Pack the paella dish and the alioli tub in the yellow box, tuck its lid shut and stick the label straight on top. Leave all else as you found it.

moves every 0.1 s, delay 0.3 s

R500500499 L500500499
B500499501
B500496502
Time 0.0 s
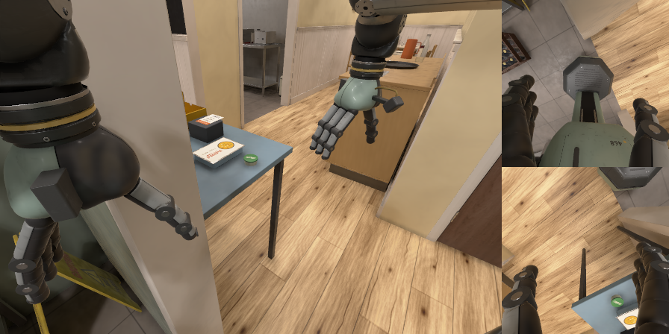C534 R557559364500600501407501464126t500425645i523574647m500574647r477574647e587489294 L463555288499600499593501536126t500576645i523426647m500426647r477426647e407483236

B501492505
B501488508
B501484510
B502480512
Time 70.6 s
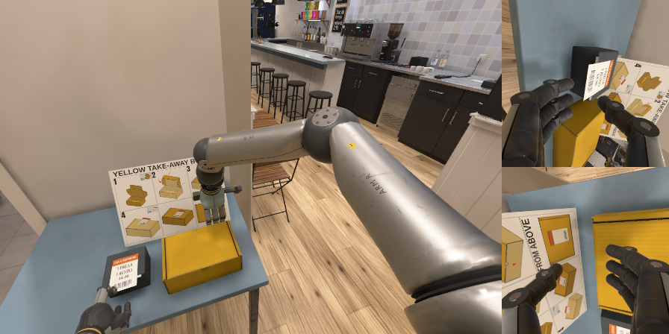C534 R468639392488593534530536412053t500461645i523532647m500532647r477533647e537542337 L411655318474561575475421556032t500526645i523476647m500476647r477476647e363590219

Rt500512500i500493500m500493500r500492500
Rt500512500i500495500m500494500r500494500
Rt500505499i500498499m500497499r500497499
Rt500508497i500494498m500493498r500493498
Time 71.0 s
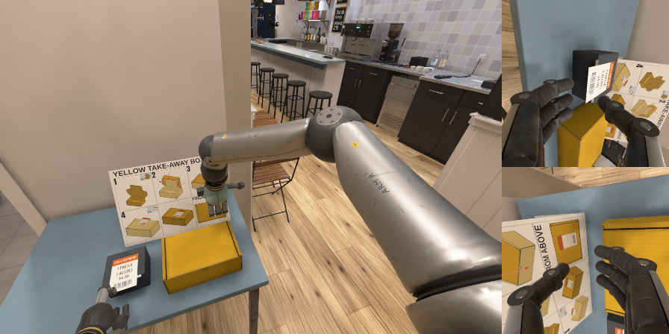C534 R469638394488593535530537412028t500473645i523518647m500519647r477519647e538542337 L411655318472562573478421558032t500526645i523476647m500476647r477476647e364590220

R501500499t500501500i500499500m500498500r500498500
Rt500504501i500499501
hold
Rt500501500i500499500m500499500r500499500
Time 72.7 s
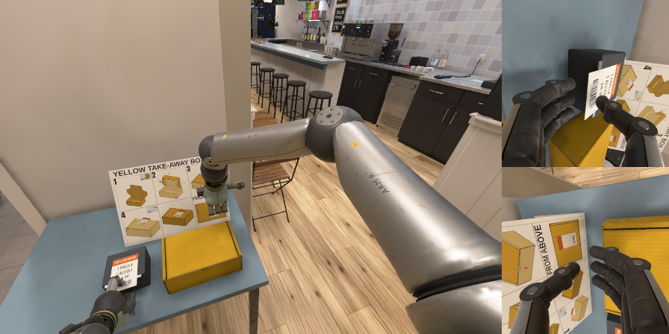C534 R469638394488593535530537412013t500484645i523514646m500515647r477515646e538542337 L408664330472562573478421558025t500522645i523479647m500479647r477479646e367595226

Lt500496499i500502500m500502500r500502500
Lt500499500r500502500
Lt500498500r500501500
Lt500501501
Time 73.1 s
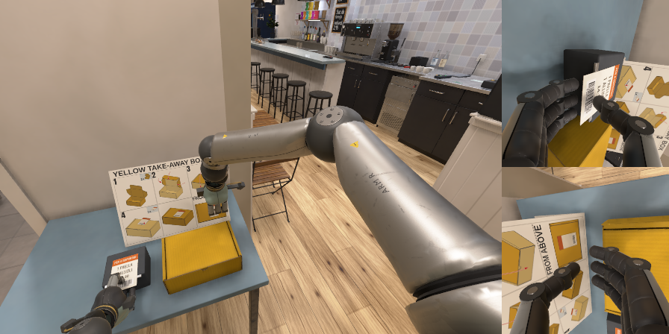C534 R469638394488593535530537412013t500484645i523514646m500515647r477515646e538542337 L407664331472562573477421558018t500518644i523483647m500483647r477482646e367595226

Lt500497500i500504500m500504500r500503500
Lt500496500i500505500m500505500r500505500
Lt500495500i500505500m500505500
Lt500496500i500505500m500505500r500505500
Lt500496500i500505500m500505500r500505500
Lt500495500i500505500m500505500r500505500
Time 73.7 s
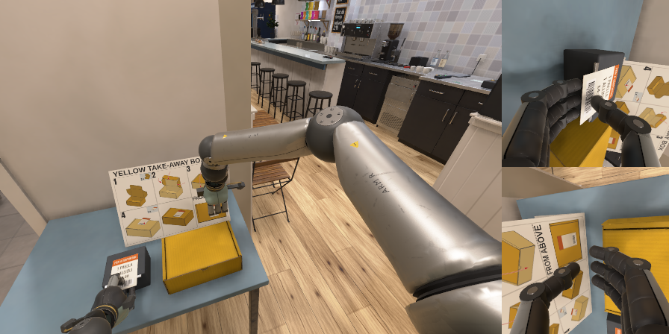C534 R469638394488593535530537412013t500484645i523514646m500515647r477515646e538542337 L407664331472562573477421558008t500514645i523488647m500488647r477487646e367595226

Li500505500m500505500r500505500
Lt500501500i500504500r500505500
Lt500498498i500501499m500502498r500500499
Lt500494497i500501498m500503497r500501498
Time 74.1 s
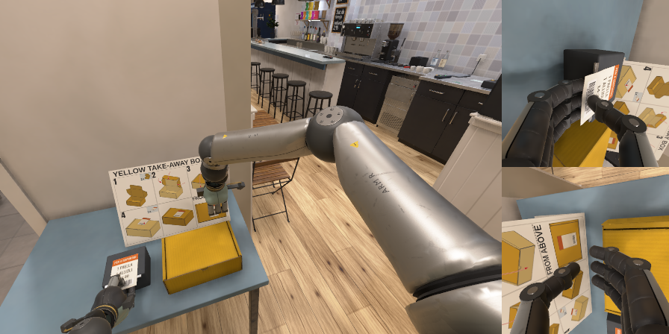C534 R469638394488593535530537412013t500484645i523514646m500515647r477515646e538542337 L407664331472562573477421558001t500511645i523494647m500492647r477493647e367595226

Lt500491496i500502498m500503498r500501498
Lt500492497
L501500499t500494498m500505499r500501500
Lm500506498
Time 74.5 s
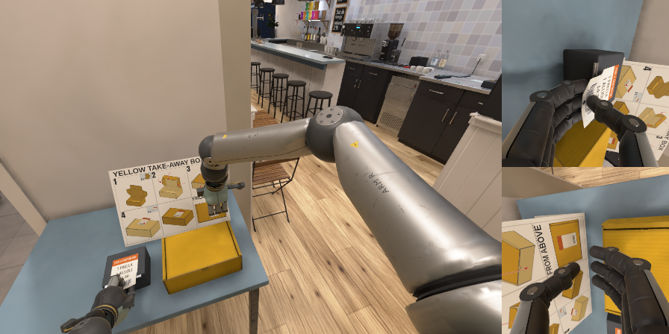C534 R469638394488593535530537412013t500484645i523514646m500515647r477515646e538542337 L407663331472562574477421557000t500509644i523496645m500492646r477495645e367595226

hold
Li500501500m500507497r500501500
L501498500
L500494501
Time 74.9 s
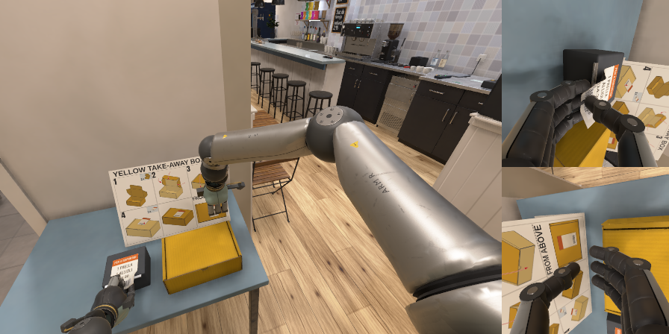C534 R469638394488593535530537412013t500484645i523514646m500515647r477515646e538542337 L407663331472562574477421557000t500508644i523497645m500492647r477495645e367595226

L500488502
L499483503
L499479505i500501500
L499475505
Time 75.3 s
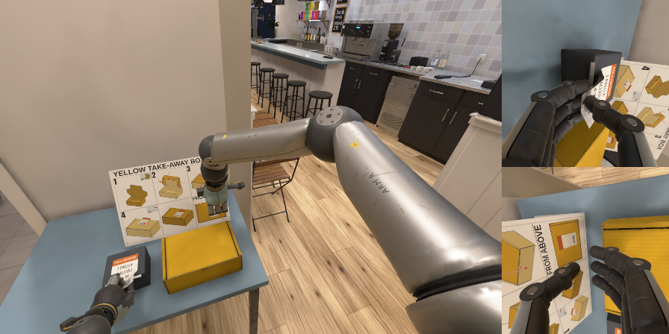C534 R469638394488593535530537412013t500484645i523514646m500515647r477515646e538542337 L407661332472562574478421558000t500507643i523497645m500493646r477496645e366594226

L499472505
L500469505r500501500
L508472508m500507498
L520477511501500501500
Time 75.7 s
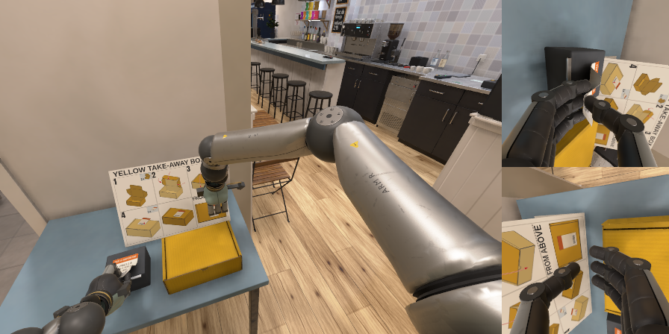C534 R469638394488593535530537412013t500484645i523514646m500515647r477515646e538542337 L406650334472561574478421557000t500507643i523498645m500493646r477496645e366592225

L533484514503500502500
L543488517503500502500m500507497
L548492517503500501500t500495498
L549494516504500501500
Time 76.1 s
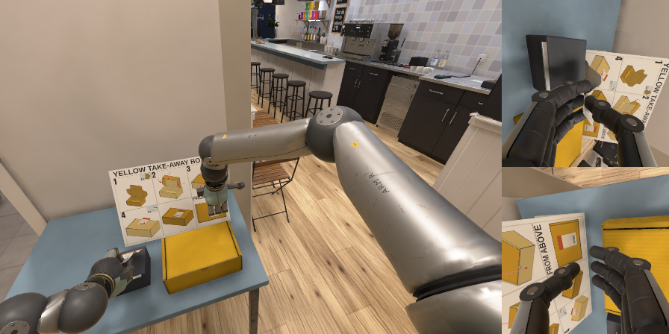C534 R469638394488593535530537412013t500484645i523514646m500515647r477515646e538542337 L414640339471559575479419555000t500507644i523498645m500494647r477497645e370597233

L549497515504500502500
L549501515504501502500
L549505515504501502500
L548509515504500501500
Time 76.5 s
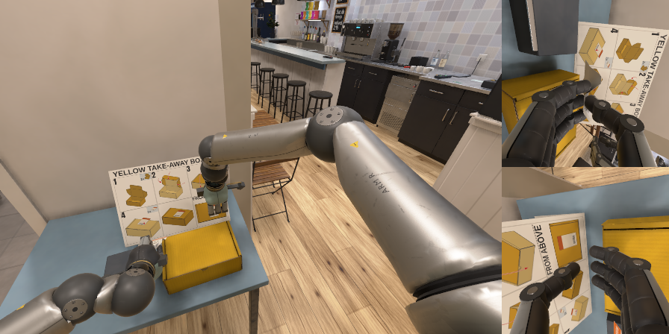C534 R469638394488593535530537412013t500484645i523514646m500515647r477515646e538542337 L435637347470555578480416551000t500507644i523498645m500494647r477497645e380602251

L547512513504500501500
L543513512503501501500
L534511509502501501500
L521507505502500501500
